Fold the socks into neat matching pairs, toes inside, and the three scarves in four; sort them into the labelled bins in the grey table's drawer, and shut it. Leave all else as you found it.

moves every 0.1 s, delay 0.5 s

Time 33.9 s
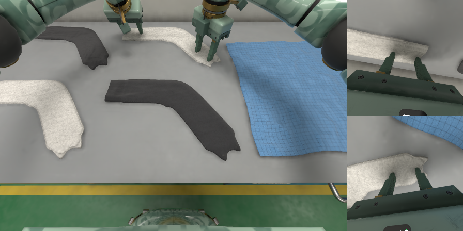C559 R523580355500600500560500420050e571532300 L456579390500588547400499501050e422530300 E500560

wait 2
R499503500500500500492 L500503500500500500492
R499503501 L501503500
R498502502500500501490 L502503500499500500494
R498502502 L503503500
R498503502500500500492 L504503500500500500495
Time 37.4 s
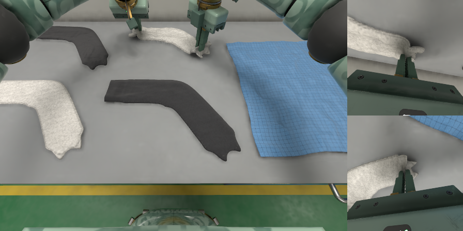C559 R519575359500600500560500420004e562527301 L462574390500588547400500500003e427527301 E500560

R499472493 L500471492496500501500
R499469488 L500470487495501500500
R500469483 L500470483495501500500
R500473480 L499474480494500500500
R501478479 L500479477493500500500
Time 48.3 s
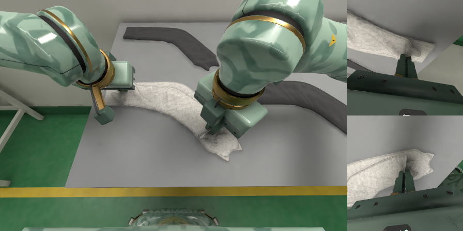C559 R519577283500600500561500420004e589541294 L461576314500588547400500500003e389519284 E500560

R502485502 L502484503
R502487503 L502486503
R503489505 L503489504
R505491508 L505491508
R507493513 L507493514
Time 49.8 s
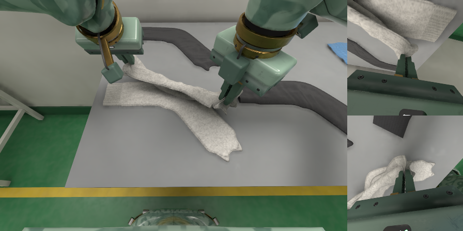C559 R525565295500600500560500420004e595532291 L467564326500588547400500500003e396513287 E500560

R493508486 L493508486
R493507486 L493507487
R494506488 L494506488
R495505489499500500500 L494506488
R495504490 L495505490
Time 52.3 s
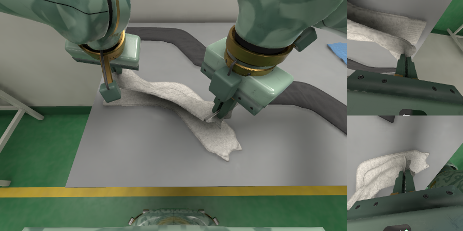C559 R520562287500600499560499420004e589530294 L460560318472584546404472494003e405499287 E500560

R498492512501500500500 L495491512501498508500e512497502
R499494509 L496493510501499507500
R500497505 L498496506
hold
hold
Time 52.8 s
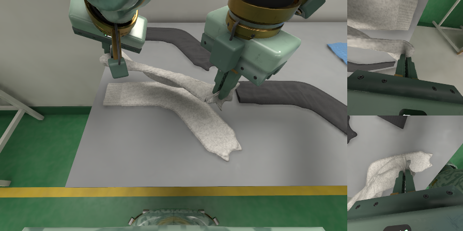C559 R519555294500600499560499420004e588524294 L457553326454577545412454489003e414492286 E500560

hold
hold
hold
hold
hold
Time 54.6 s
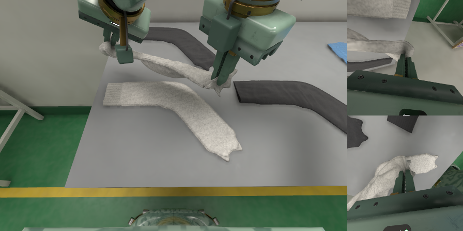C559 R519554301500600500560499420004e588522294 L457551333450574544415450488003e417494288 E500560

R498505500 L499504500500501498500
R497506496 L497504495501501497500
R495506493 L493505489500501496500e484506498
R493507490 L490506485500500497500
R491509488 L488507482500500497500
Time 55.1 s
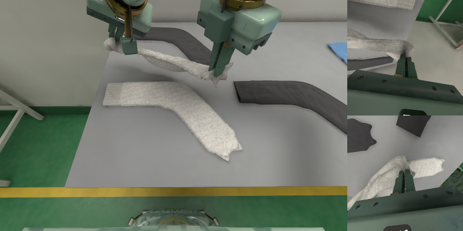C559 R519556307500600500560499420004e587522294 L457554339451575544414451488003e417498291 E500560

R491510486 L488506480500501497500
R492509487e493513504 L489506481500501497500
R493509487 L491506481499501497500
R494509487 L493506481499500496500
R494509487 L493506481500500496500
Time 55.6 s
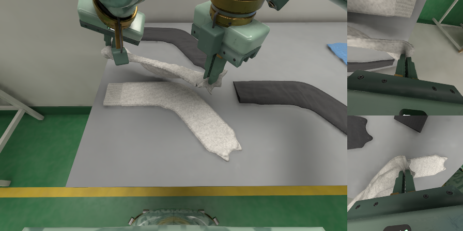C559 R516560304500600500560500420004e585526295 L453557333457578545411457489003e409500289 E500560

R495509486 L494506481500501497500
R497509486499500500500 L496507483499501496500
R499509486 L500508486499501494500
R502509487 L504509489500502493500
R506509487 L509511491500502492500
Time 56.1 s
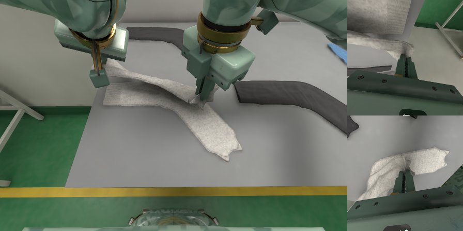C559 R512566297500600500560500420004e582532297 L449561323463581546408463491003e400501285 E500560

R509509487 L513512493500502492500
R509509488 L515512496499502492500e496517505
R509508490 L515512497499502491500
R508507492 L512511498500502491500
R507507493 L511510499500502492500
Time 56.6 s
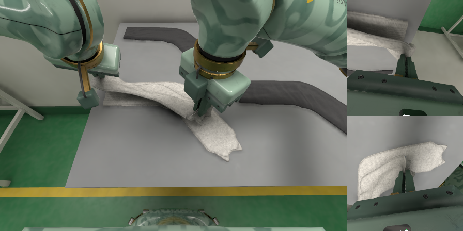C559 R512571290500600500560500420004e582537297 L450566316474585547404474494003e394505283 E500560

R506506494 L510509500500502492500
R505505495 L510509500500502493500
R504505496 L509508499500502494500
R504504497 L507506499501501495500
R503502498 L504503499501501497500
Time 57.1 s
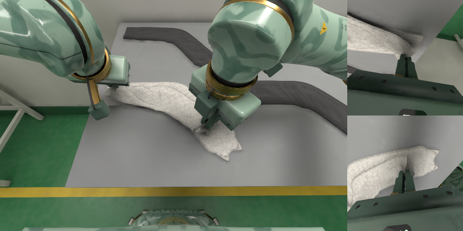C559 R517576285500600500560500420004e587541295 L457573315489588546401489497003e392514285 E500560

hold
L500500500500500499500
hold
L500499499
R500499499501500500510 L500499499500500500510
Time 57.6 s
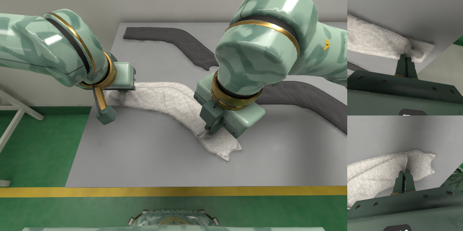C559 R519578283500600499560500420004e589543293 L461577315499588547400499500003e390520285 E500560

R501499498501500500509 L499499499
R502500497500500500505 L497500499500500500513
R502500496 L496500500
R502500495500500500509 L495500500500500500508
R503500496 L495500499
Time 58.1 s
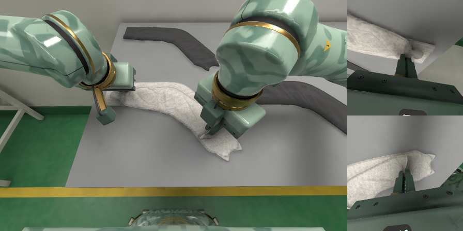C559 R519578283500600500560500420014e589543294 L461577315500588547400500500005e389520285 E500560

R503500496500500500507 L496500499500500500508
R503500496 L496500500
R502500496500500499508 L495499500500500500508
R502500496 L495499499
R502499496500500500508 L496500499500500501508
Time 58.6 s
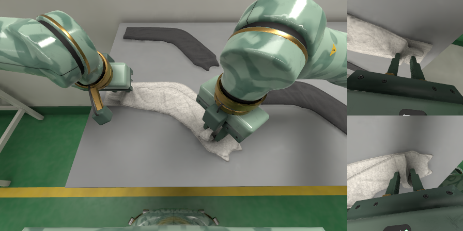C559 R520578281500600500560500420027e590543293 L459577315500588547400500500026e387521283 E500560

R503499496 L496500500
R503500496 L496500500500500500500
L497500499
hold
hold
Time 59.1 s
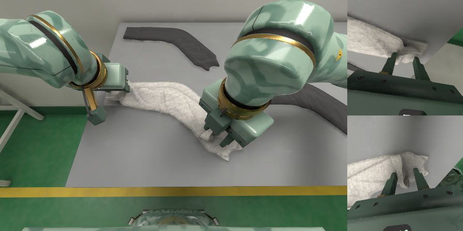C559 R522579279500600500560500420050e591543293 L456577315500588547400500500050e385521282 E500560

L500499500
R500498499 L500497500499500500500
R500493499 L500493499497500500500
R500488499 L500489498495500500500
R500485499 L500486497493500500500
R500484499 L500484497491500500500
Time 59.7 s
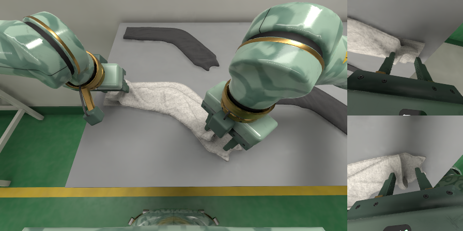C559 R522579278500600500560500420050e591544292 L455578315500588547400500500050e384522281 E500560

R500483500 L500483498491500500500
R500484499 L500484498492500500500
R500486499 L500487498493500500500
R500489500 L500490498495500500500
hold
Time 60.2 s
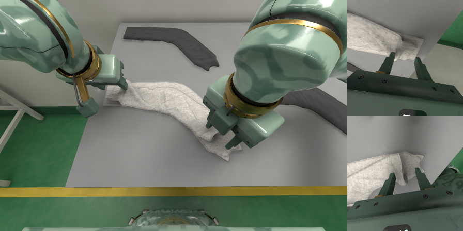C559 R522573278500600500560500420050e590540293 L455573314500592538400500500050e384517280 E500560

hold
hold
hold
R501500501 L504501501497500500500
R501501502500500500495 L509502502494500500504
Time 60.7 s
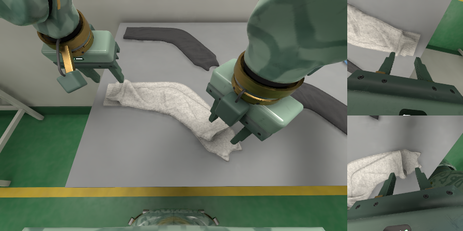C559 R522566278500600500560500420050e589535294 L455566313500597526400500500050e385513280 E500560

R501503504 L512504502492500500500
R500505504500500500496 L512506502492500500503
R500507504 L511508502491500500500
R500508504500500500497 L510509502490500500503
R500509502 L507509500491500500500
R500510500 L504509499492500500500
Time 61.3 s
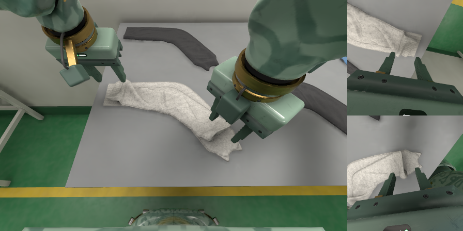C559 R523567279500600500560500420045e590536294 L458566314500598520400500500054e389513283 E500560

R500511500 L501509499495500500500
R500512500 L500510499
R500512499 L500509499
R500510499 L500507499
L500504499
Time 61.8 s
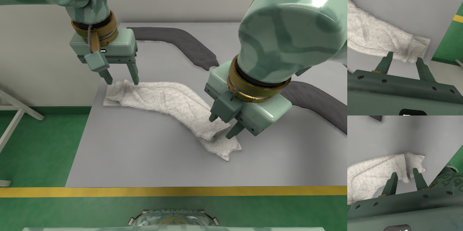C559 R523571281500600499560499420040e591539293 L463571315500600503400500500060e396515288 E500560

R500501499
hold
hold
hold
L500500500
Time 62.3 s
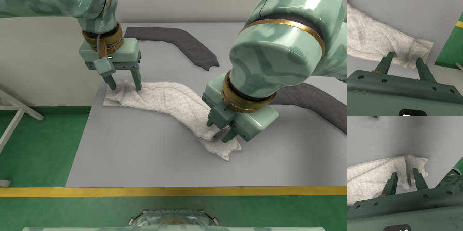C559 R523578281500600499560499420040e592542292 L463576315500600500400500500060e396517289 E500560

hold
L500500499
L500501499
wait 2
L500500500
L500501500
L500501499
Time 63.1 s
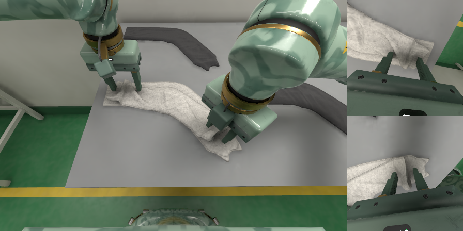C559 R523578281500600500560500420040e592542292 L463577315500600500400500500060e396518289 E500560

L500500499500500500504
L499500499
L498501499500500500504
L498501499
L498500500500500500504
L498500500
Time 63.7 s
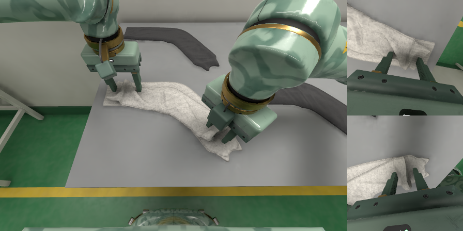C559 R523578281500600500560499420040e592542292 L463578315500600500400500500061e396518289 E500560

L498500499500500500504
L497501499
L497501499500500500504
L498501499
L498500500500499500504
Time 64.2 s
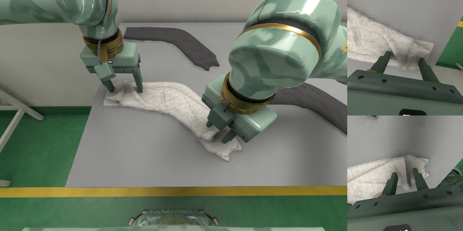C559 R523578281500600500560500420040e592542292 L462578315500600500400500500072e395519288 E500560

L498500500
L498500499
hold
L499500500
hold
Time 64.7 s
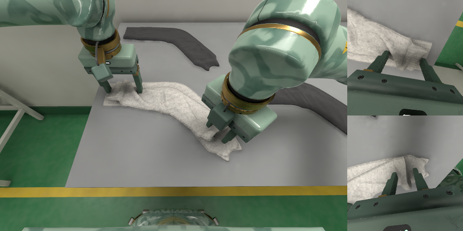C559 R523578281500600500560499420040e592542292 L461579315500600499400500500084e394519288 E500560

hold
L500494499
L500489499
L499487499
L498488498500501500490
L497491498
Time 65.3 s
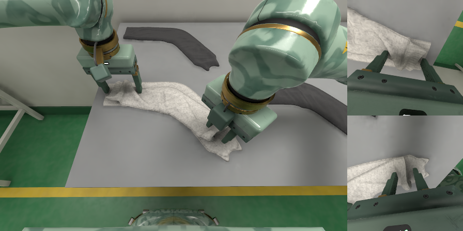C559 R523578281500600500560499420040e592542292 L460579315500600499400500500084e393519287 E500560

L495495498500500500469
L490498496
L485499495500500500487
L488500496
L493502498
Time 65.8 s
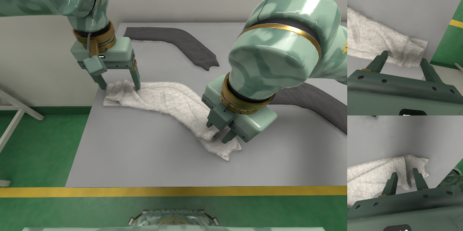C559 R523578281500600500560499420040e592542292 L459574314500600499400500500074e393516286 E500560

L497506499
L500510499
L500511499
L500510499
L500506500
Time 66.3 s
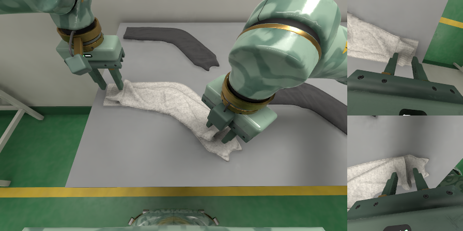C559 R523578281500600500560500420040e592542292 L454574313500600500400500500035e388517283 E500560

hold
hold
L500500499
R500500500500500500494 L500500499501500500495
L501500499
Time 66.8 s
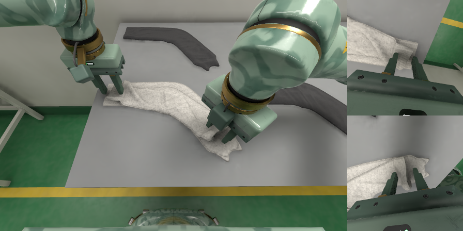C559 R523578281500600500560500420040e592542292 L453579313500600499400500500035e388520283 E500560

R500499500500500500490 L502499500500500500492
hold
R500499500501500500494 L501500500500500500490
L502500499
R499500499500500500495 L502499499500500500497
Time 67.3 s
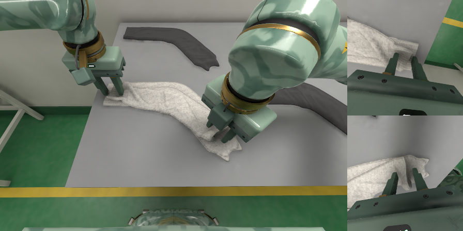C559 R523578281500600499560499420034e592542292 L454579313500600500400500500030e388520283 E500560

R499500500 L502499499
R500499500500500500491 L501500500500500500496
R500499500500500500491 L502500500
R499500500500500500495 L502500499500500500495
hold
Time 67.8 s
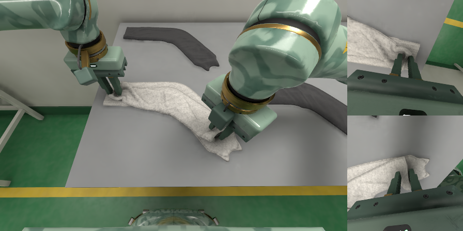C559 R522578281500600500560500420017e592542292 L454579313500600500400500500013e388520284 E500560

L501499499
R500499500
L501500499
L501500499500500500490
hold
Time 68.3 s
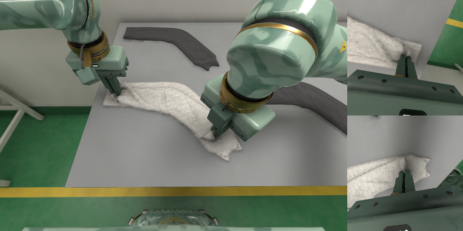C559 R522578282500600500560500420004e592542292 L455579313500600500400500500002e389520284 E500560

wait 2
R500496499 L499497500
R500493499 L499493500
R500490499 L499490500
R500489499 L498488501
R500488500 L498487501
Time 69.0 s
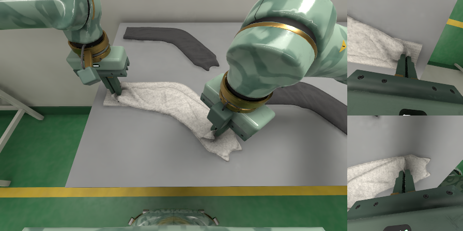C559 R522578282500600500560500420004e592542292 L456579313500600500400500500002e389519285 E500560

R500487500 L499487501
R500487499 L499488501
R500488499 L498488501
R500490499 L498490500
R500492499 L499492500
